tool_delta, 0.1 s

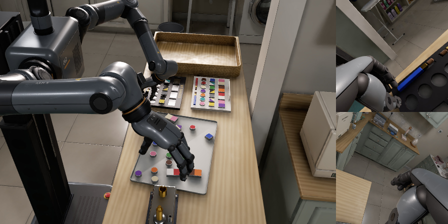R 6 583 540, 0 100 0, 91 0 -41, 96, tips 17 -13 122, 29 106 123, 6 107 125, -18 107 121. L -79 984 1313, 1 100 0, 97 -1 -23, 16, tips 17 -30 124, 25 -63 124, 6 -63 124, -13 -40 67. Base. Camera 1033, 1 63 77, 100 -2 0

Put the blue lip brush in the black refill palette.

R500500500 L535492495500500500499t500500500i500500500m500501500r500500500 B500500500
